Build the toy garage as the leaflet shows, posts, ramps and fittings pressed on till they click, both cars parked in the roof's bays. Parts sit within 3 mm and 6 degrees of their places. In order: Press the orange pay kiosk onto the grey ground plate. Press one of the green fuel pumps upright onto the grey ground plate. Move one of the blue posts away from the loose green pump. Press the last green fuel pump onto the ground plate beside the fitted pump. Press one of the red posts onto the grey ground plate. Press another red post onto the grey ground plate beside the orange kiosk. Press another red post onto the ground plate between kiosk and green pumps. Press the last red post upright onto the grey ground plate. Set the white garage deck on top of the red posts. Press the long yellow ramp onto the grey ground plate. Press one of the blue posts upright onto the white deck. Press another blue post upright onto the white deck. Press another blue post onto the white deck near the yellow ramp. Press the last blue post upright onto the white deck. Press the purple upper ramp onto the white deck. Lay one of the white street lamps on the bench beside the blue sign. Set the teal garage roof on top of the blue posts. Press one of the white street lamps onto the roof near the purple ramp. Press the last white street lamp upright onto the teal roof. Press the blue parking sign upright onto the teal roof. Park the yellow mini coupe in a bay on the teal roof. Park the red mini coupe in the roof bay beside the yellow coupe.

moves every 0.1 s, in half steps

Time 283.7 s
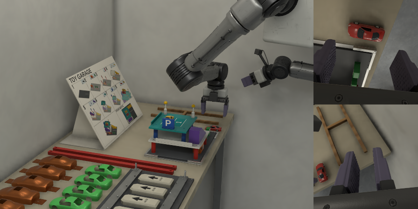C518 R594637745432550554562500578023e702613689 L559664715500600499595500470080e523602644

L500554500
L498538500
L500522500
L500508500
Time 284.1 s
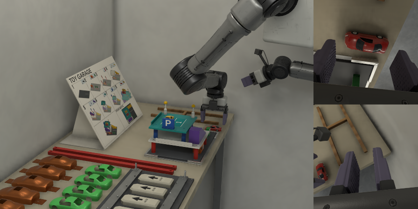C518 R594637745432550554562500578023e702613690 L559673715500600499595500470080e526605644

hold
hold
L500510500
L500520502
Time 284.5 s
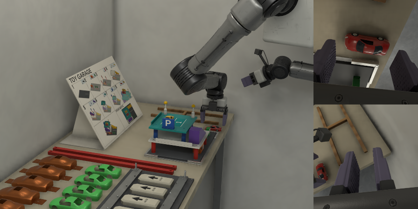C518 R594637745432550554562500578023e702613690 L559675715500600499595500470080e527605644

L500530502502500500500
L500534500e508506503
L500528498
L500514502
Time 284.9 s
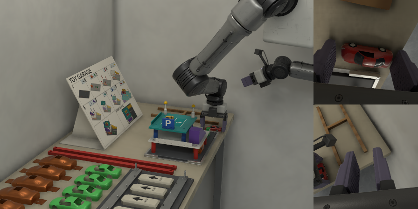C518 R594637745432550554562500578023e702613690 L559681715500600500595500470080e529606645

L500506502
hold
hold
L500500500500500498482
hold
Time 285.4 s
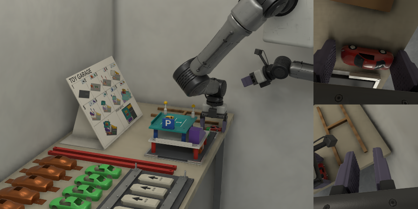C518 R594637745432550554562500578023e702613690 L559681716500600500595500470080e529607645

L500500500500500500500
hold
hold
hold
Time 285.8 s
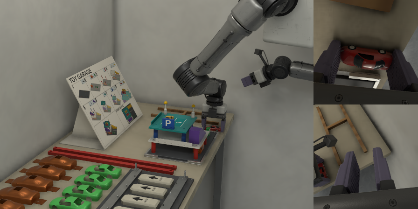C518 R594637745432550554562500578023e702613690 L559681716500600500595500470068e529607645

hold
hold
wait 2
L500490500
L500476500
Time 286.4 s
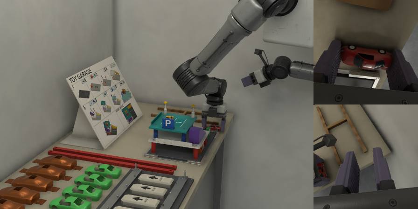C518 R594637745432550554562500578023e702613690 L560680716500600500595500470067e529607645

L498456500
L498438500
L500422500
L500412500
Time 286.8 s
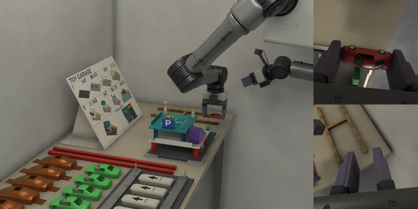C518 R594637745432550554562500578023e702613690 L559667716500600501595500470067e524603644

L500408500
L498410498e469468506
L495414493500506500500
L488420484500514500500
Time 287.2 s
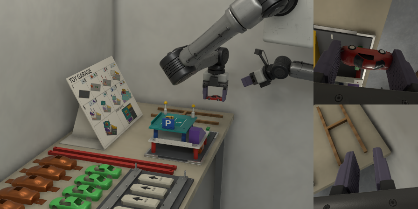C518 R594637745432550554562500578023e702613690 L559645715500600501594500467067e517597644

L474436465498528500500
L461452443498546500500
L447466423498562500500
L437476410500572500500
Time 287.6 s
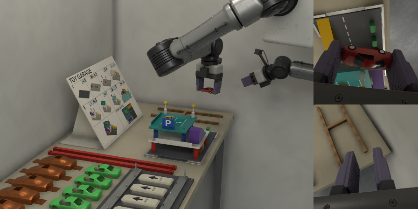C518 R594637745432550554562500579023e702613690 L549635701500600500575500434067e506587635

L433480405500578500500
L433480403498578500500
L433478405498578500500
L433480405500578500500
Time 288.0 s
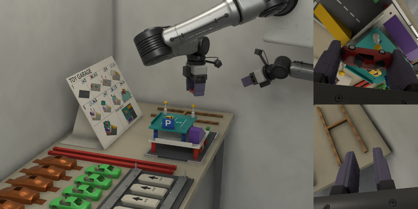C518 R594637745432550554562500579023e702613690 L534631680500600500525500403067e496573612

L435484407500576500500
L440490414500572500500
L452508434500558500500
L466528451500540500500
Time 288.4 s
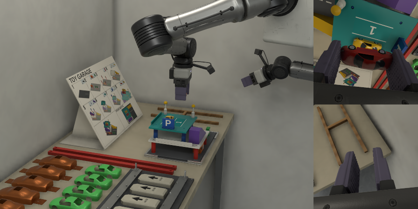C518 R594637745432550554562500579023e702613690 L523630664500600501481501402067e496561590

L483554474500522502500e506502483
L493570491500510502500
L498572500
L500562500
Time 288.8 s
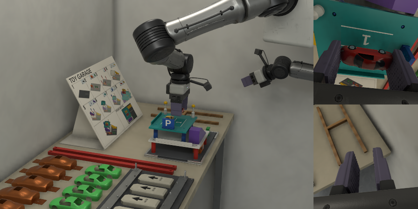C518 R594637745432550554562500578023e702613689 L520643661500600500470500405067e497564589

L500544498
L500526500
L500512500
hold
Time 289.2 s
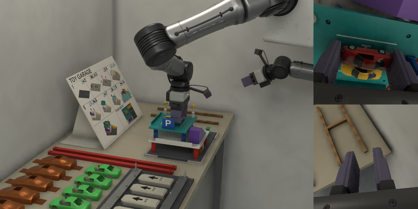C518 R594637745432550554562500578023e702613689 L520650660500600500470500405067e498568591

hold
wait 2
L502504500
L502510502500500498500
L502510502
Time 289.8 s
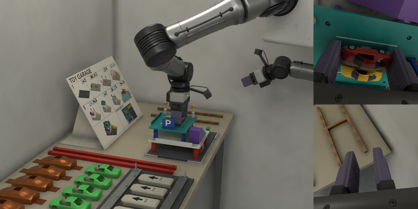C518 R594637745432550554562500578023e702613690 L521651661500600500470500405067e498568591

L500508500
L500508500
L500508500
hold
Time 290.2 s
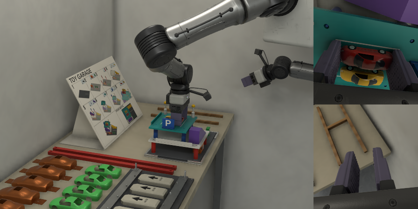C518 R594637745432550554562500578023e702613690 L521653661500600500470500405067e498569591

hold
L500502500500502500510
hold
L500502500500500500500
hold
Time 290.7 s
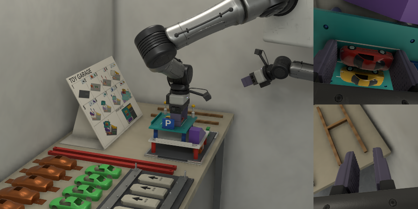C518 R594637745432550554562500578023e702613690 L521653661500600500469500405077e498569592

hold
hold
R500500500500500500540 L500492500
R500500500500500500540 L500480500
R500500500500500500540 L500462498
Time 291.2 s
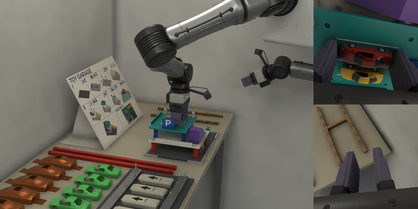C518 R594637745432550554562500578023e702613690 L521651661500600500470500405077e498568591

R500500500500500500540 L499450496
R500500500500500500540 L492442483
R500500500500500500540 L486442466500500500517
R500500498500500500540 L477452441
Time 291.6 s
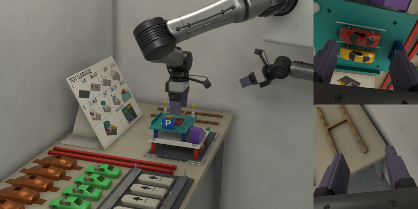C518 R594637745432550554562500579058e702613690 L519639657500600500470500405077e498561584

R500500498500500500536 L469464422
L463474405
L459478394
L459480392
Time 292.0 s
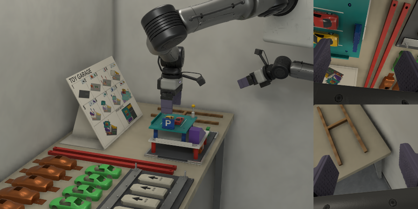C518 R594637745432550554562500579094e702613690 L511632637500600500470500405094e505550564

L459482394
L463484407
L469486422
L478492447
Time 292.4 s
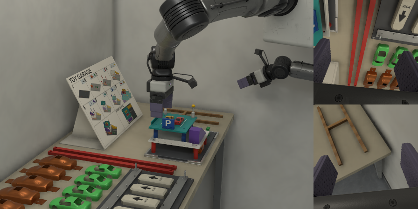C518 R594637745432550554562500579094e702613690 L503629616500600500470501405094e517540548

L488496468
R500500502 L496498487
hold
hold
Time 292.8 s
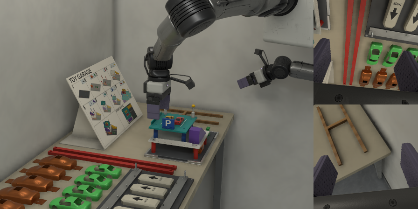C518 R594637745432550554562500579094e702613690 L501628612500600500470500405094e520538546

hold
hold
hold
hold
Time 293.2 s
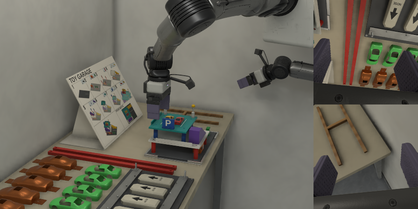C518 R594637745432550554562500579094e702613690 L501628612500600500470500405094e520538546

hold
hold
hold
hold
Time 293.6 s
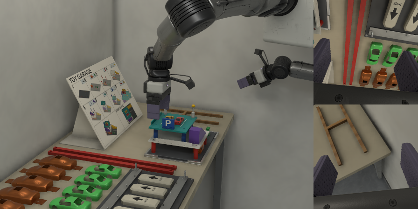C518 R594637745432550554562500579094e702613690 L501628612500600500470500405094e520538546

done
